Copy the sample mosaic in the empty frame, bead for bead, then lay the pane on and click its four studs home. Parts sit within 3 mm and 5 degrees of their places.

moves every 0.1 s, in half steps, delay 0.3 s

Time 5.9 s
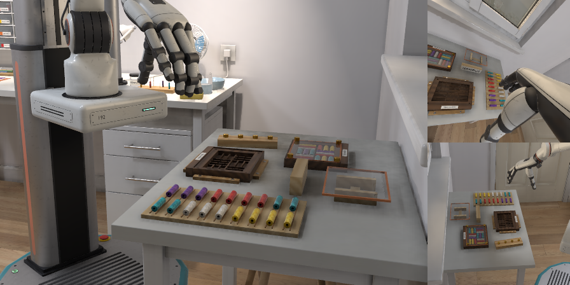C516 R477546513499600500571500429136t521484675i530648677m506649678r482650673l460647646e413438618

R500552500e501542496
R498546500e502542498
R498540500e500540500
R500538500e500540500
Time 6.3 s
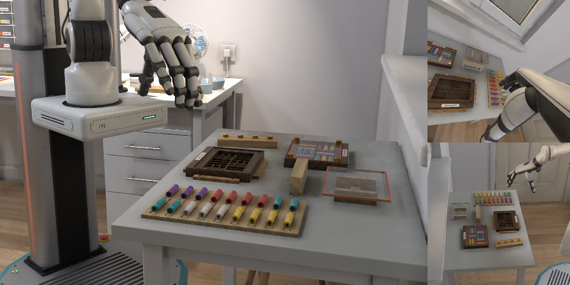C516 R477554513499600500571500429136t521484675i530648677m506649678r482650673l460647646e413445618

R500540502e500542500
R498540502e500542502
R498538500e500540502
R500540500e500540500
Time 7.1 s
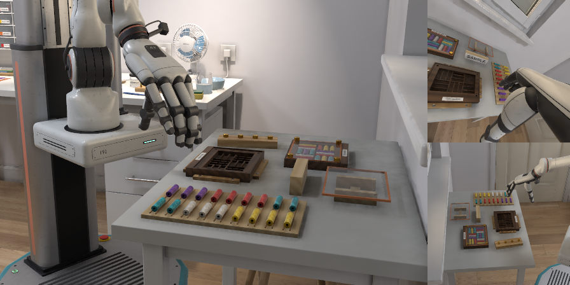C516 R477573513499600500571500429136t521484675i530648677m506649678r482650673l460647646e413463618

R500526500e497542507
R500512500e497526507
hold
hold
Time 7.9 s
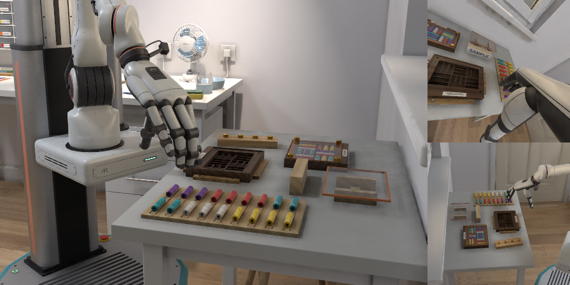C516 R477583513499600500571500429136t521484675i530648677m506649678r482650673l460647646e412475619

Ri497500500m500473498r500485502l500497502
Ri494500500m501438479r500441491l502469509
Ri493500499m502424446r502416458l509424494
Rm503445439r504430425l510414454
Rm502477458r503468439l505448434
Rm501495484r501494471l502486453
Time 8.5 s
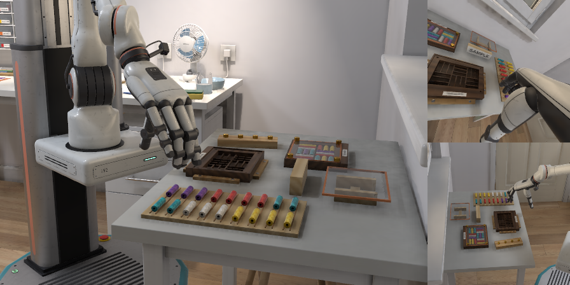C516 R477583513499600500571500429127t521485675i527648677m506616673r482626674l461638650e412475619

Rm500499491r500500495l500501480
Ri500501500m500500493r500501493l501501492
R502498498500502500500t500506501i500496500
R507494495500504500500t500511501i500490500
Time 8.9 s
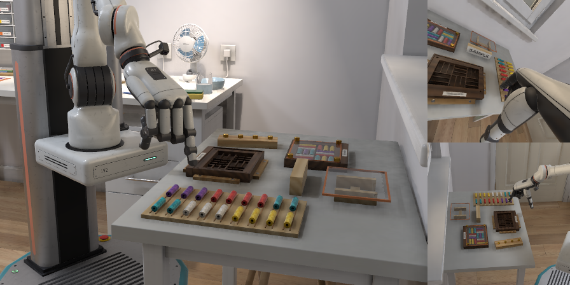C516 R477583513500600500570500429097t521484675i522643678m509562612r486556600l469555592e412475619

R516494488500508500500t500513501i500488500
R525496478500514500500t500513500i500489500
R533500475500518500500t499512500i499488500
R535500473500520500500t499512500i499488500
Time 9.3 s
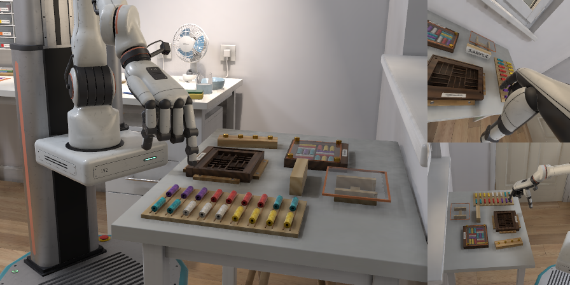C516 R478583512500600500569500428088t522491676i522638678m509562605r486557594l470556584e413475618

R535500473498520500500t500513500i500489500
R535498475498518500500t500512500i500489495
R535498475498518500500t500510499i500488488
R533498473498518500500t500509494i501488481
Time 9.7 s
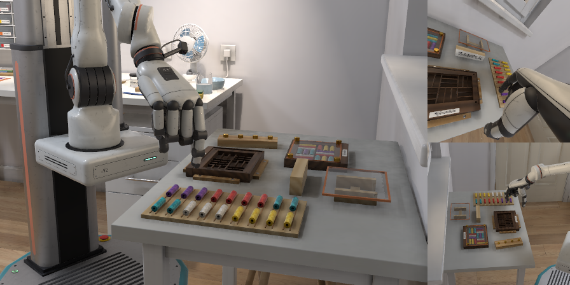C516 R484582507499600501560501420064t521507677i521622678m509562605r486557594l470556584e415475612

R535498473498520498500t501510486i502491484
R535500473498520498500t501508484i501497491
R533500473498518500500t500503492i501498497
R533498475498518500500t501505491
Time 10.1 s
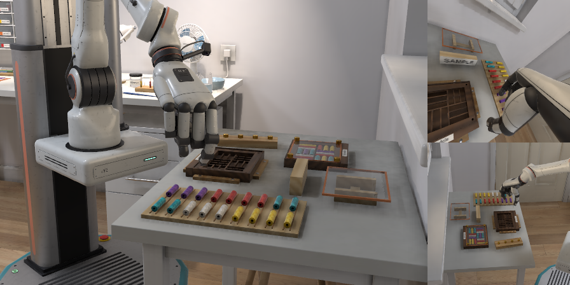C516 R492582501499600501548501412041t521521675i522605665m509562605r486557594l470556584e420476606

R533498475498518500500t500504498i500497499m500500499
R535498475500518500500t501510496i501492497m500500496r500501496l501500497
R535498473500520500500t501501497i500501500m500500501r500501500l500500501
R533500473498518500500t501503498i501497500m500500499r500500499l500500499
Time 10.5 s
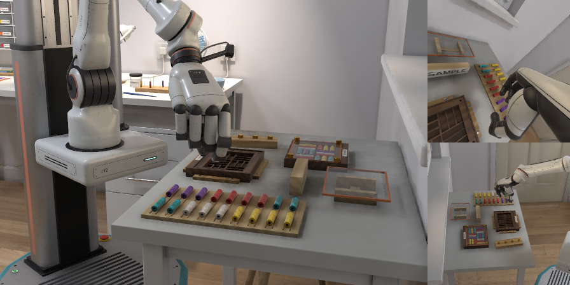C516 R500582495499600500534501406030t522530660i524600656m509562605r486557594l470556584e426477599

R533500473498518498500t500497499i499504502m500500502r500500502l500500502
R535498475498518498500m500500501
R535498475498518500500t500498499
R533498475498518500500
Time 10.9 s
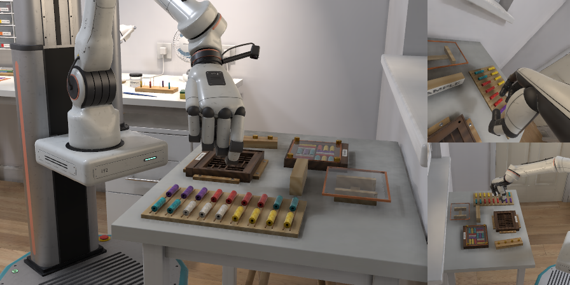C516 R508582489499600501520501402023t523535655i524597655m509562604r486557593l469556584e433480593

R533498475500518500500
R533498475500518500500
R533500475498518500500
R533500475498518500500
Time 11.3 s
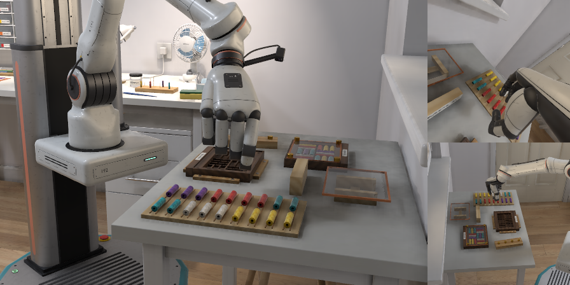C516 R516582483500600500506500400025t523534655i523599657m509562605r486557594l469556585e441484586

R533498473500518500500
R533500473500518498500
R533506475498518498500
R531512477498518500500
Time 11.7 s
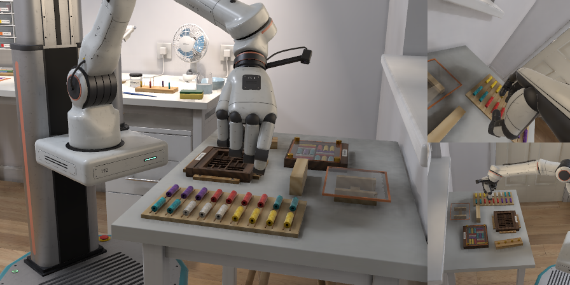C516 R524582477499600501491500400025t523534654i523599657m509562605r486557594l469556585e450491580

R520518485500514500500
R507522493500508500500
R500516498
hold
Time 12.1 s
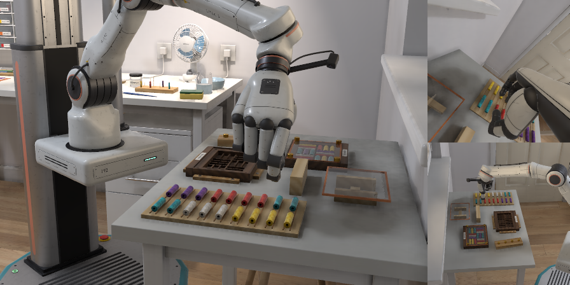C516 R531584472500600500477500403025t523534654i523599657m509562605r486557594l469556585e459499573

hold
hold
hold
hold
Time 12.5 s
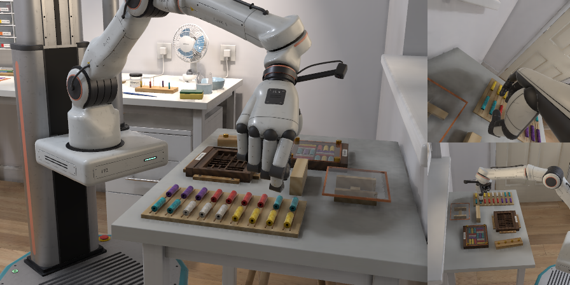C516 R532588471500600501473501404025t523534654i523599657m509562605r486557594l469556585e461502572

R498496502
hold
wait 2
R498508500
R496518501
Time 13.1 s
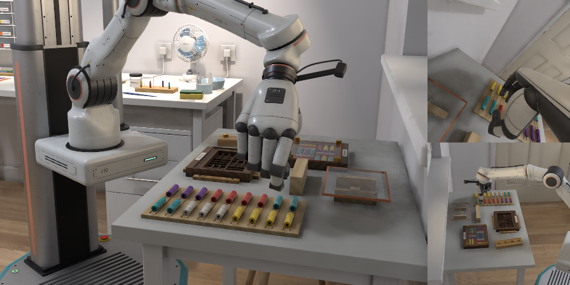C516 R532587471500600500473500404025t523534654i523599657m509562605r486557594l469556585e461502572

R496528501
R498530500
R498528500
R498520500
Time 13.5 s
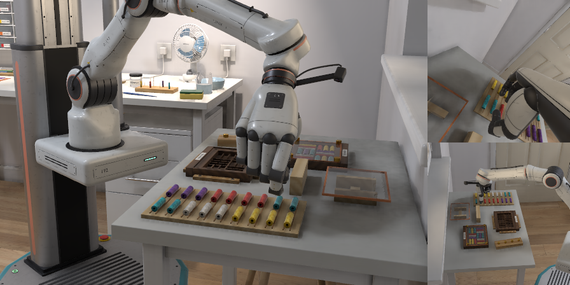C516 R532590471500600501473501404025t523534654i523599657m509562605r486557594l469556585e461502572

R498510500
hold
hold
R498498502t501505500i501497500
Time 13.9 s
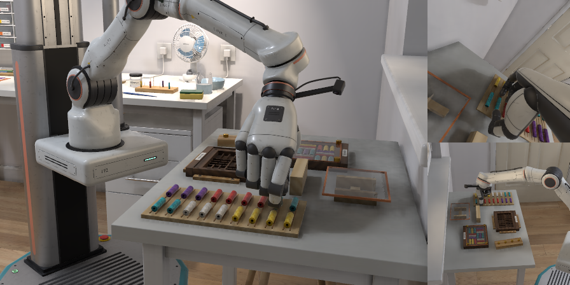C516 R532596471500600501473501404025t523534654i523599657m509562605r486557594l469556585e462503571

Rt501507500i501495500
Ri501495500
Rt500501500i500499500
Rt500500499i500498499m500500499r500500499l501500499
Rt500502498i500496498m500500496r500500496l501500497
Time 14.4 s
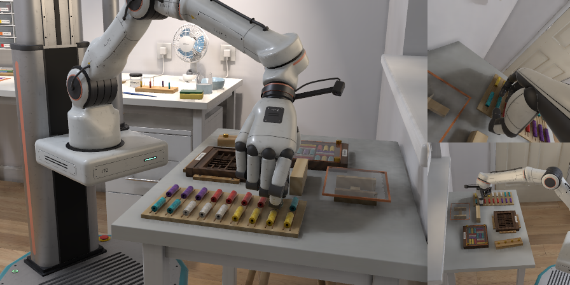C516 R532596471500600501473500404020t524538655i524596657m509562605r486557594l469556585e462503571

R498496500t500505498i500494498m500500495l501501496
R497476505i501495498m500500495r500500496l501501496
R494456515t501506498i501494498m500500495r500500496l501501496
R484448547m500500496r500500496
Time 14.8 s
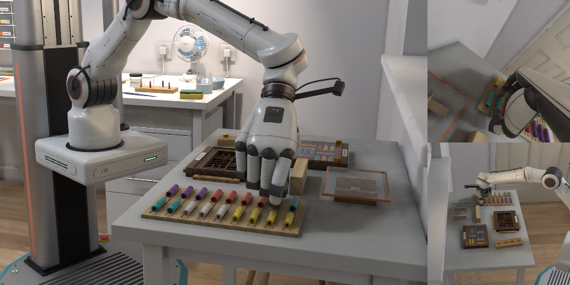C516 R532596471500600501473500404020t524537654i524595656m509562603r486557591l470556582e462503571

R475456580m500500496r500501496l500501497
R470470599m500500496r500501496l500501497
R468486604m501500496r500501496l500501497
R468496604m501500496r499501496l500501497
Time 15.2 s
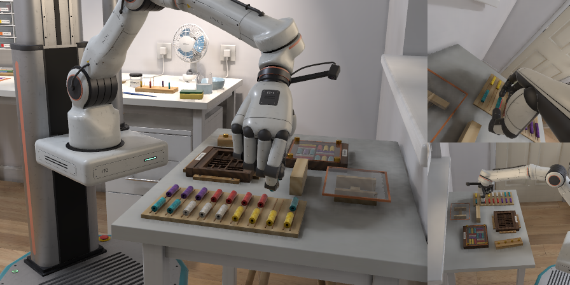C516 R530588478500600500473500404020t524537654i524595656m509562597r486557586l470557578e459498575

R467498606m500501497l500501497
R467498606m500501497r499502498
R467500606
R467502606m500501499r500502499
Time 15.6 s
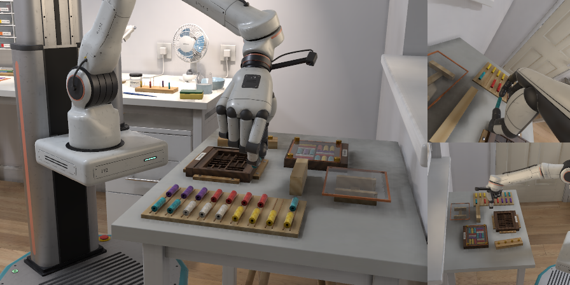C516 R523585501501600499474500404020t524537654i524595656m510562592r486558582l469559574e448486589

R468506600
R476518574
R486528542
R493522519
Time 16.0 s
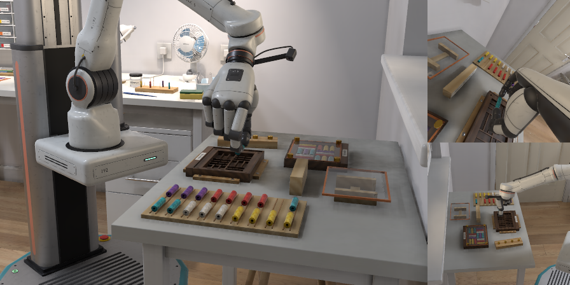C516 R516585524501600499474499404021t524537654i524595656m509563589r486560580l469559572e437479601

hold
hold
hold
R500518500492498503500
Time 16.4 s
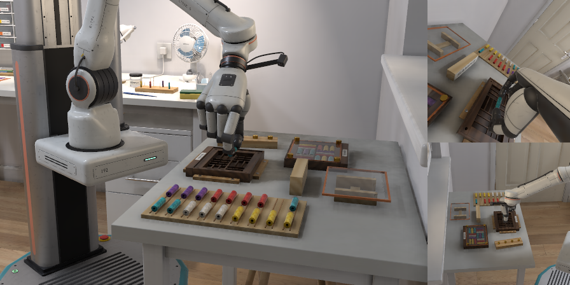C516 R513590532500600500474500404021t524537654i524595656m509564589r486561580l469559572e434478605

R502534502486496504500
R503528504
R498512502496500501500
R498502502
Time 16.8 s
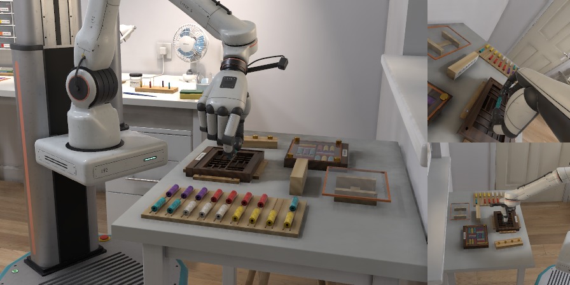C516 R513592532498600497475497403021t524537654i524595656m509564589r486561580l469559572e435478605

R499502504
R498502502506500497500
R498504498510500497500
R497502496508498497500
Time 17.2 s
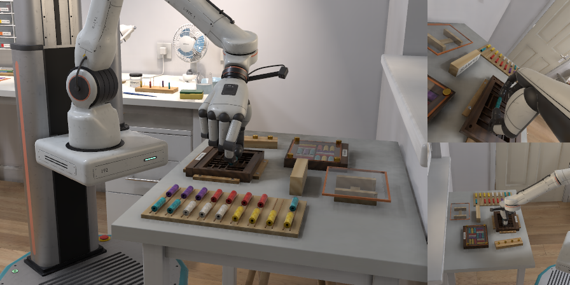C516 R513595532498600494475493403021t524537654i524595656m509564589r486561580l469559572e437479604

hold
hold
hold
Rt500505499i501496499
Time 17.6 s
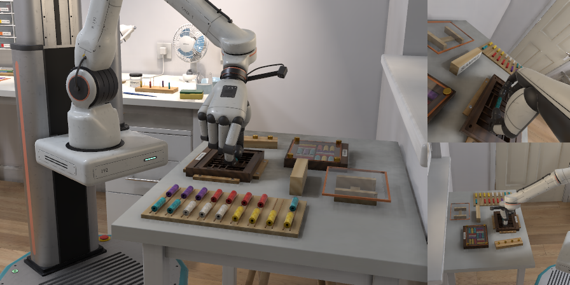C516 R513596532500600499476499403021t524537654i524595656m509564589r486561580l469559572e437479604

R498498502t500502500i500498500
Rt500499500i500501500
R498492500t500498500
R497476496t500497500i500503500
R494460487500502500500t499497500i499504500m500499505r500498503l500499502
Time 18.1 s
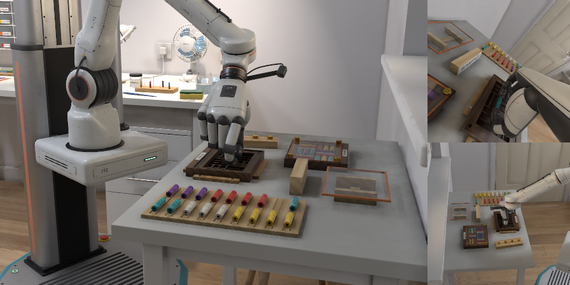C516 R513596533500600499476499403021t524537655i524595657m509564589r486561580l469559572e436479604

R484454458m500499508r500499505l501497507
R474460429m500499508r500499505l500498505
R467474412m500500509r500498509l501497505
R465488410502502500500m500500508r500498507l501498504
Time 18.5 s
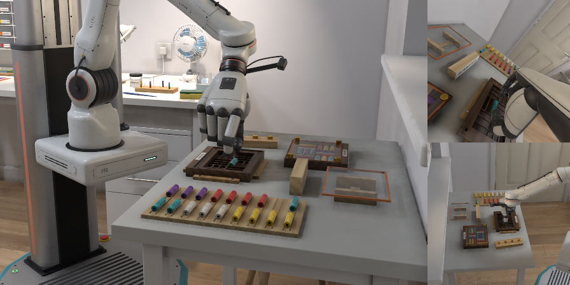C516 R513590530500600498475498403025t524534655i524599656m509563592r486559582l469559574e435478605

R465496408r500499507l501498504
R464498406r500500503
R465502408498502500500m500500501r500500502l501500502
R465506408l501501502
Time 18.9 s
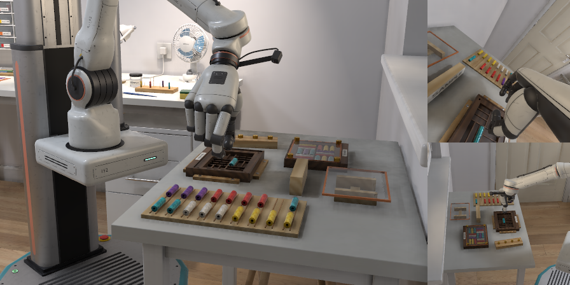C516 R506586511500600501474500403026t523534655i523600656m509562603r486557591l470555581e434479601

R467520410
R471534421498502498500l500501501
R481544450
R491542479
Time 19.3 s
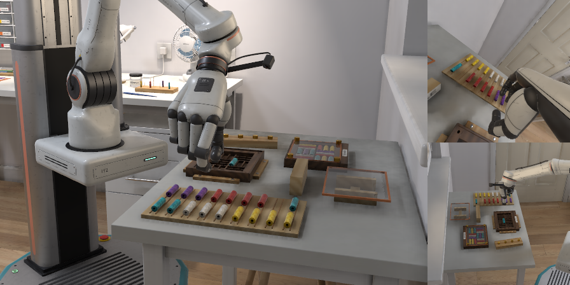C516 R499587491499600501474501404026t523534655i523600656m509562605r486557594l470555584e436481592

R497526496
hold
hold
hold
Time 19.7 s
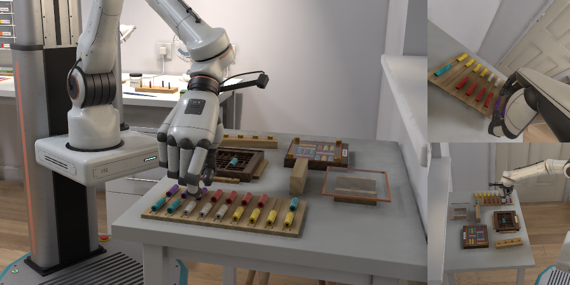C516 R496596481500600502473501404026t523534655i523600656m509562605r486557594l470555584e440485584

Rt501504500i501497500
Rt501506500i501495500
hold
Ri500495500
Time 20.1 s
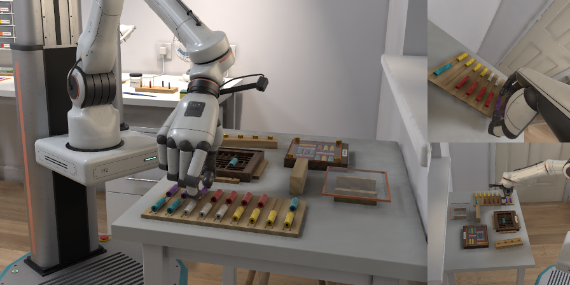C516 R496596481500600501473501404026t523534655i523600656m509562605r486557594l470555584e440485584

Rt500499500i500499500
Rt500501499i500497499m500500498r500500498l500500498
R498500502t500504498i501495498m500499495r500500496l501501496
Rt500505498i501495498r500500496
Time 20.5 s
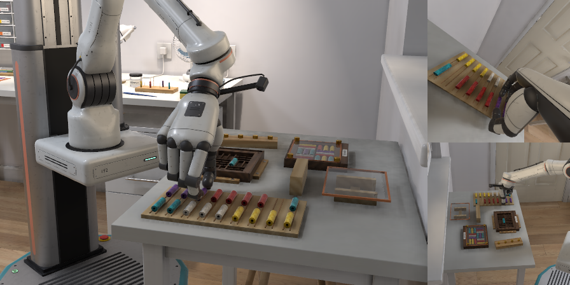C516 R496596481500600500473500404020t524538655i524596657m509562605r486557594l470555584e440485584

R498496502t500507498i501494498m500500495r500500496l501501496
R501478504m500500495r500500496l501501497
R504460512r500500496l501501497
R515452536m500500496r500501496l500501497
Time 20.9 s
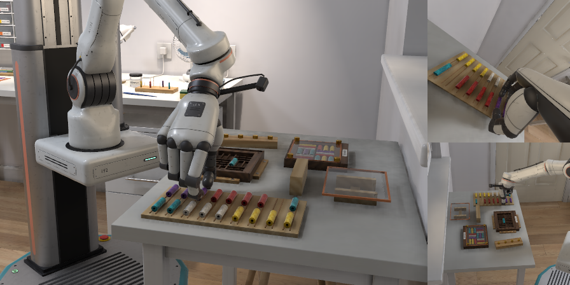C516 R496596481500600500473500404020t524537655i524595656m509561600r486557590l470556580e440485584

R525458565m500500496r500501496l500501497
R534470580
R536484586m500501496r499501496l500501497
R539494589
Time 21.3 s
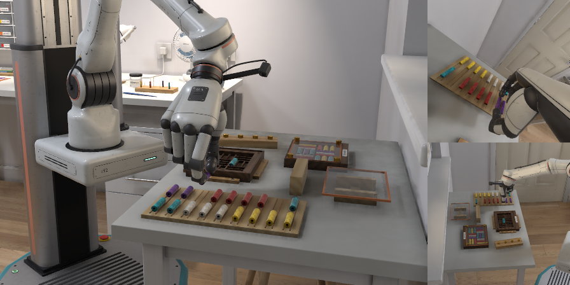C516 R498588487500600500473500404020t524537655i524595657m509562595r486558585l470558576e438483588

R537498590
R537500590502498500500t501506498m500501498r500502498
R537502590
R537506588
